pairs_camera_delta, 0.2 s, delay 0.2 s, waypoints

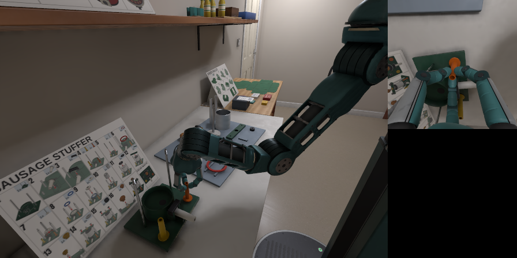R -26 191 646, -1 83 55, 40 51 -76, 7, tips 0 -11 152, 11 6 152, -11 6 152. Base. Camera 1414, -5 -88 -47

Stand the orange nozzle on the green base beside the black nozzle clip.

position x=+0 y=+4 z=+2 grip=-7 thumb thumb_x=+0 thumb_y=+14 thumb_z=-8 index index_x=-18 index_y=-10 index_z=-11 middle middle_x=+19 middle_y=-12 middle_z=-12 | base forward=+0 left=+0 turn_left=+0.0
